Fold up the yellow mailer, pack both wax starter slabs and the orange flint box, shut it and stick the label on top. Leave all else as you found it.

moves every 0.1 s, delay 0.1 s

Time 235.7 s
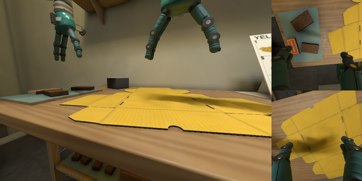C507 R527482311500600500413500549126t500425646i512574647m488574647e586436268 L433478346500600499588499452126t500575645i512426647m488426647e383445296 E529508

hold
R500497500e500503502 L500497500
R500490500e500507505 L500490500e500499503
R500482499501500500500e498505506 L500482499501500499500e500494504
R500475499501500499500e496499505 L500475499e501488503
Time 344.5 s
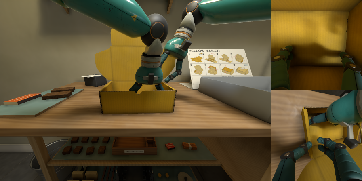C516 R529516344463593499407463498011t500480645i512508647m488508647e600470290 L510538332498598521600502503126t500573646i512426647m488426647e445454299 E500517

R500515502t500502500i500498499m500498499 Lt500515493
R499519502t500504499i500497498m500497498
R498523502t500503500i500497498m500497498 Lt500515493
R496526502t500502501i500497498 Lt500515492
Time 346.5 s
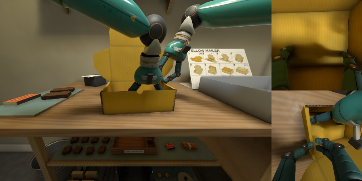C516 R530516346463593499407463494003t500484643i512504645m488504645e599471291 L509538333497598522600502504126t500578644i512426647m488426646e444454299 E500517

R494522500
R493522500 Lt500503499
R492520499
hold
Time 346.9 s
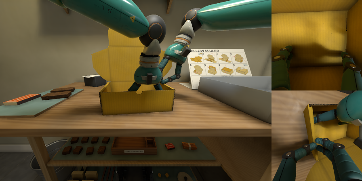C516 R530518347463593499407463495000t500491638i512504645m488505645e599472291 L509538333498598522600502504126t500576646i512426647m488425646e444454299 E500517

R491518499499499501500 Lm500502500
hold
R491518499
R492512499 Lm500502501
R494502499 Lt500504497
R494493500499498501500
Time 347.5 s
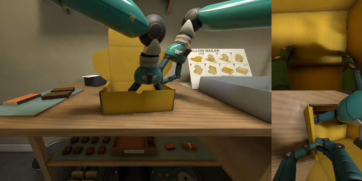C516 R530518347463593499407463494000t500490639i512504645m488505645e599472291 L509538333498598522600501504126t500576646i512426647m488425646e444454299 E500517

R492487502500496501500
R493487502500496501500e492490504 Lt500503498m500502501
R497493501500498500500t500502500i500498500m500498500 Lt500502499
Rt500503499i500497499
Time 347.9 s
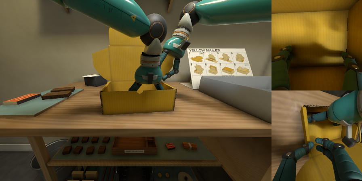C516 R528513347462593496408462490003t500485644i512504645m488505645e597469292 L510538332497598521600502504126t500577644i512426647m488426647e445454299 E500517

Rt500501502i500500502m500500502 Lt500501500
Rt500501502 Lt500501500
Rt500501502
R500501500t500504500 Lt500500501
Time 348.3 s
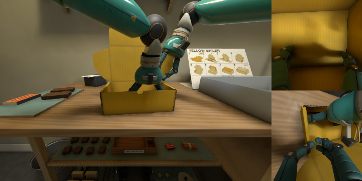C516 R528513347463593496408462490001t500486645i512504647m488505647e597469292 L510538332497598521600502503126t500577644i512426647m488426647e445454298 E500517

Rt500505500
R500500500t500505500 L500500500
Rt500505500 Lt500499500
Rt500507497i500494497m500494497 Lm500501500
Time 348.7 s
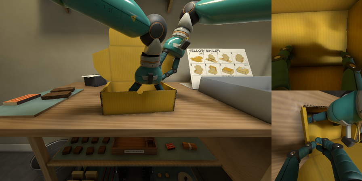C516 R528513347463593496408462490000t500492646i512504647m488505647e597469292 L510538332498598521600502503126t500576645i512426647m488426647e445454298 E500517

Rt500517490i500486492m500485492
Rt500523486i500481489m500481489
Rt500525482i500479487m500479487 Lm500499500
R501502500t500519489i500485492m500485492
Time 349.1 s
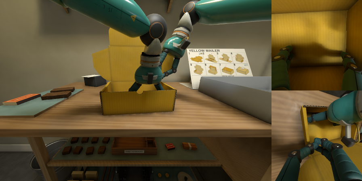C516 R528513347462593496408462490000t500498643i512500645m488500645e597469292 L510538332498598521600502503126t500576645i512426647m488427647e445454298 E500517

Rt500511493i500490495m500490495
R501502500t500504497i500496498m500496498 Lt500499501
Rt500498500i500501500m500501500
R500500500t500496501i500503501m500503501 L500500500
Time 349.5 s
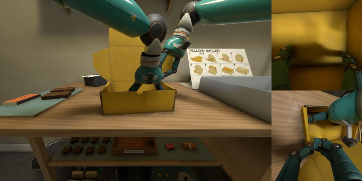C516 R528513347462593496408462490000t500496643i512501645m488501645e597469292 L510538332498598521600502503126t500575646i512426647m488426647e445454298 E500517

Ri500503501
Rt500497501m500502501
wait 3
R500501500
hold
Lt500500499
Rt500500501
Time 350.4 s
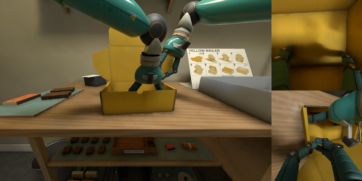C516 R528513347462593496408462490000t500493643i512503646m488503646e597469292 L510537332498598521600502503126t500575646i512426647m488426647e445454298 E500517

Rt500504499i500497499m500497499
Rt500515492i500488494m500488494
R500501499t500519489i500484492m500485492
R501506499499499500500t500511494i500490495m500490495 Lt500500501
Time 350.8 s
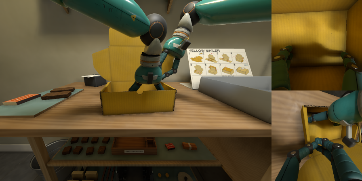C516 R528513347462593496408462490000t500495643i512502646m488502646e597469292 L510537332498598521600502503126t500575645i512426647m488426647e445454298 E500517

R501512499t500503498i500496498m500497498
R500514499t500497501i500502501m500502501
R500512500t500497501i500502501m500502501
R500511500i500502501
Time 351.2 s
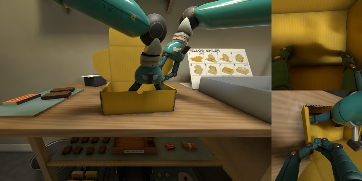C516 R528517346463593495408462490000t500495643i512502645m488502645e597471291 L510538332498598521600502503126t500575646i512426647m488426647e445454298 E500517

R501512500t500501499i500498499m500498499
R501514500t500511494i500488494m500488494
R501516500t500519487i500480488m500480488
R501514500t500518488i500479487m500479487
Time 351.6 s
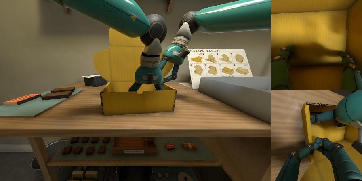C516 R528520347462592496408462489000t500500639i512503646m488503646e597473292 L510538332498598521600502503126t500575646i512426647m488426647e445454299 E500517

Rt500514490i500481488m500481488
Rt500511492i500483490m500483490
Lt500500499
Rt500511492i500484491m500484491
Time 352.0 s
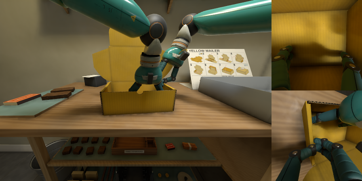C516 R528521347462593496408462489000t500505636i512500644m488500644e597473291 L510538332498598521600502503126t500575646i512426647m488426647e445454299 E500517

R501510500t500510492
R501513500t500510491
R501515500m500485491
R500516500t500508493i500486492m500486492 Lt500500501
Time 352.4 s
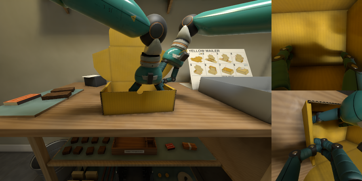C516 R528522347462593496408462489000t500507634i512499643m488499643e597474291 L510538332498598521600502503126t500575645i512426647m488426647e445454299 E500517

R500516499t500508495i500483492m500483492
Rt500507497i500483492m500483492
R501516499t500506498i500482491m500483491
R501519499498499499500t500506499i500481490m500482490
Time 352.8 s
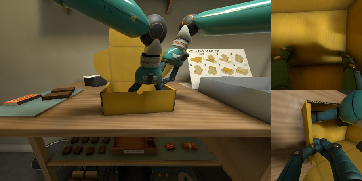C516 R528521347462593497408462489000t500510632i512498644m488498643e597474292 L510538332498598521600502503126t500575646i512426647m488426647e445454299 E500517

Rt500507498i500480489m500480490
Rt500508497
R500519499t500509496
R500511499i500479488m500479488 L498495502500496500500
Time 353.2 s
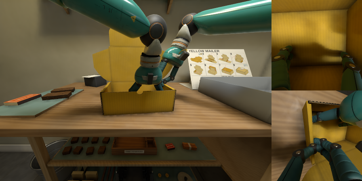C516 R528521347463593497408463488000t500511634i512498645m488498645e597473292 L510538332498598521600502503126t500575646i512426647m488426647e445454299 E500517

R501502499t500508496 L495488501500493499500t500496499i500503500m500504500
R501491499t500502501i500487492m500487492 L486479500500494499500t500488500i500512500m500512500
R501481499499500500500t500488506i500506499m500506499 L476471498500497500500m500511500
R501474497501500494500t500474509i500517501m500516501e496479502 L467463496t500490499i500511499m500510499
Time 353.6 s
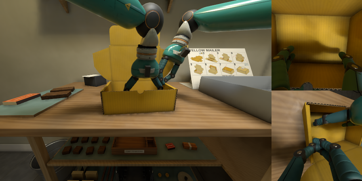C516 R529516346464593495408463489000t500509637i512498644m488498644e597471291 L504529331497598521599501511112t500565646i512436647m488436647e438448297 E500517

R502477494502500487500t500472510i500518502m500518502 L461461496t500493499i500511499m500510499
R503478492503501481500t500472510i500521504m500521504 L459461496t500494500i500511500m500511500
R503480491503501479500t500472511 L461464496t500494500i500512500m500512500
R503483492503500482500t500473512i500521506m500521506 L470470496t500494500i500513500m500512500
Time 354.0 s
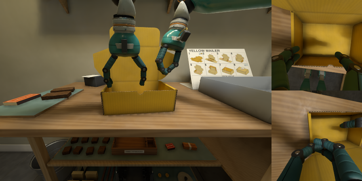C516 R531507343487599500401487488000t500507634i512500640m488500640e592460293 L487512329497598521599500511091t500557646i512449647m488449647e421438291 E500517

R502488494502500487500t500471511 L479479497t500492500i500512500m500512500
R502494497501500493500t500473512i500522507m500522507 L489489499t500492500i500505500m500505500
R501499500t500470512 Lt500491500i500505500m500505500
Rt500473511 Lt500491500i500503500m500504500
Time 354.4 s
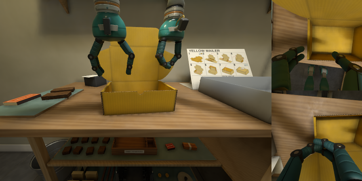C516 R532503342500600502401500488000t500507633i512500640m488499640e589456294 L481506329497598521599501511073t500549646i512459646m488458647e415435288 E500517

Ri500523508m500523508 Lt500501500i500501500m500501500
Rt500472511m500524508 Lt500494500i500507500m500508500
Rt500470511i500523508 Lt500498500i500501500m500501500
Rt500485504m500511502 Lt500495500
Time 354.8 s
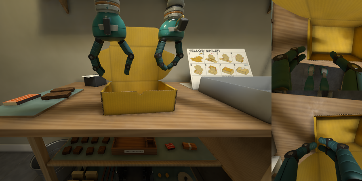C516 R532503342500600502401500488020t500482643i512519647m488519647e589456294 L481506329497598521599501511061t500542646i512464647m488464647e415435288 E500517

Ri500503500m500503500 L500502500t500497500
Rt500499501
Ri500499500m500499500
Ri500499500
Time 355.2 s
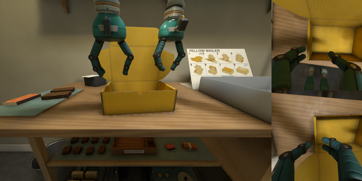C516 R532503342500600502401500488028t500477645i512522647m488522647e589456294 L481506329497598521599501511060t500539646i512463646m488462647e415435288 E500517

Rt500501500i500499499
R506500498t500492500i500508499m500508499 L495498500t500507500i500492500m500492500
R518499495501502501500t500484500i500517499m500517499 L483493499t500510500i500489500m500490500
R533497491503503503500t500481501i500520500m500520500 L470486498i500491500e475492486
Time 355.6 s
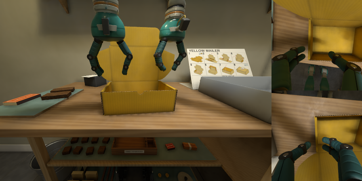C516 R533503341499600502401500488035t500473645i512525647m488525647e590457294 L479506329497598521599501511067t500543646i512459647m488458647e415435288 E500517

R548495486504504504500t500487500i500514500m500514500 L461482496
R557494484505505505500 L455480497
R560496483505505505500 L451483499
R553494485504504504500 L449485503
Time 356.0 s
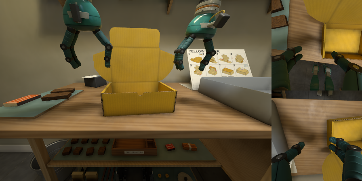C516 R554502336493599509400494495067t500458645i512541647m488541647e609457283 L462499327497598521599500511079t500549646i512452647m488453647e401434280 E500517

R542496488503503503500e531493466 L444490509500501500500e469503474
R526498493502502502500 L440496515499502500500e472504474
R511499497 L439500519499503500500
L439501521500503500500
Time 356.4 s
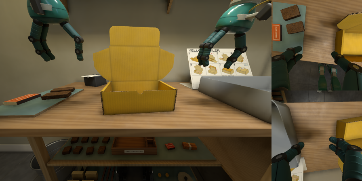C516 R570499332490598514401490498068t500457645i512542647m488542647e624454268 L437494332498598521600500509079t500549646i512452647m488452647e387434268 E500517

L438504521500503501500
L440503521500503500500
L442503521500503500500
L448503518500503500500
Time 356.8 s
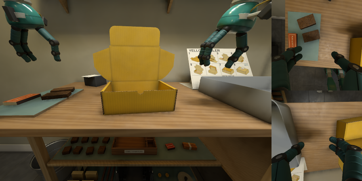C516 R570499332490599514401490498068t500457645i512542647m488542647e624454268 L411495340499598520600500504079t500549646i512452647m488452647e380438261 E500517

L460502514500503500500e499501499
L475501509
L489500504
hold
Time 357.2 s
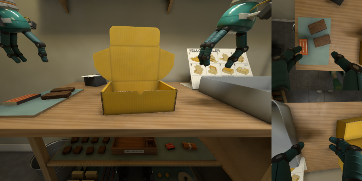C516 R570499332490599514401490498068t500457645i512542647m488542647e624454268 L395496345500598520600500501080t500549646i512452647m488452647e379440261 E500517

hold
R500500500
hold
hold
L501500500
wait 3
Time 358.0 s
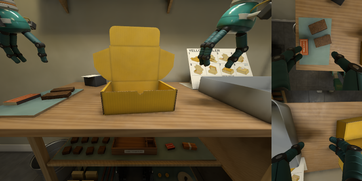C516 R570499332490599514401490498068t500457645i512542647m488542647e624454268 L396496345500598521600500501080t500549646i512452647m488452647e379440261 E500517

B503501500
B514504501
B529507501
B538510501
B535509501
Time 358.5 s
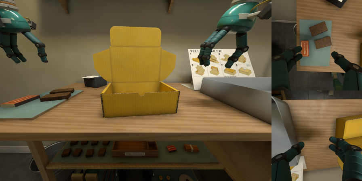C516 R570499332490598514401490498068t500457645i512542647m488542647e624454269 L396495345500598521600500501080t500549646i512452647m488452647e378440262 E500517

B523506501
hold
hold
hold
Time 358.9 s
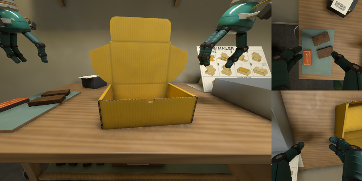C516 R570499332490599513400490498068t500457645i512542647m488542647e624454267 L396496345500598520600500501080t500549646i512452647m488452647e379440260 E500517

hold
hold
hold
hold
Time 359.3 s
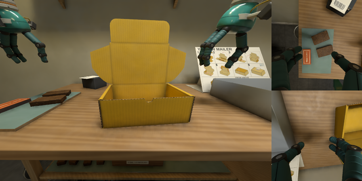C516 R570499332490599513401490498068t500457645i512542647m488542647e624454267 L396496345500598520600500501080t500549646i512452647m488452647e379440261 E500517

L502507503499496500500t500503500i500497500m500497500
L504518509499492500500t500511500i500489500m500489500
L507529515498487500500t500518500i500481500m500481500
L509535518497483501500t500516500i500482500m500482500
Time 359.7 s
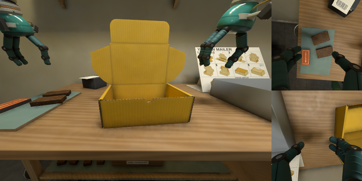C516 R570499332490599514401490498068t500457645i512542647m488542647e624454268 L397501348498598519600500509093t500556646i512446647m488446647e381442265 E500517

L510538519497481501500t500511500i500488500m500488500
L510537518497482501500t500507500
L507529514498486500500
L505520510499490500500t500501500
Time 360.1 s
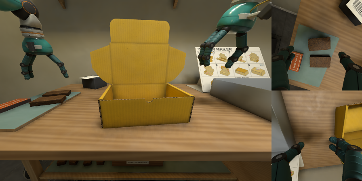C516 R570499332490599514400490498068t500457645i512542647m488542647e624454268 L400517355493599513594502535124t500571646i512430647m488430647e389448277 E500517

L503510505
hold
L500500500500500500500
hold
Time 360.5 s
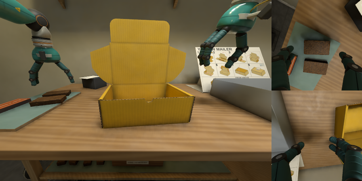C516 R570499332490599514401490498068t500457645i512542647m488542647e624454268 L401521357492599512591502541124t500571646i512430647m488430647e391450279 E500517

hold
L500511498
L501521497
L501525498
L501523499e501506502
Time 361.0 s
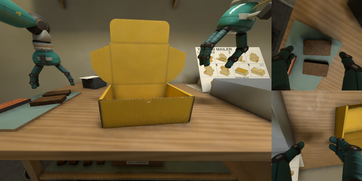C516 R570499332490599514401490498068t500457645i512542647m488542647e624454268 L402527356492599512591502541124t500571646i512430647m488430647e390453279 E500517

L500522499
L500519500
L500512500
L500504500
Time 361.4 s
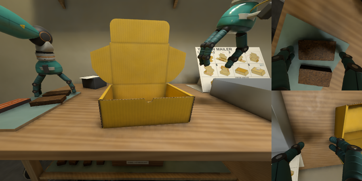C516 R570499332490599514401490498068t500457645i512542647m488542647e624454268 L402535356492599511591503541124t500571646i512430647m488430647e391455280 E500517

hold
Lt500496500i500503500m500503500
Lt500488500i500511500m500511500
Li500511500
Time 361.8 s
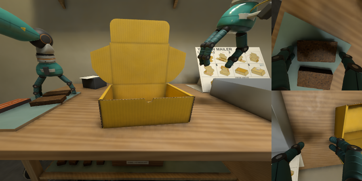C516 R570499332490599514401490498068t500457645i512542647m488542647e624454268 L402536356492599512591502541120t500570646i512432647m488432647e391455280 E500517

Lt500490499i500510499m500510499
Lt500493500i500510500m500510500
Lt500494500i500499500m500504500
Lt500499501m500500499
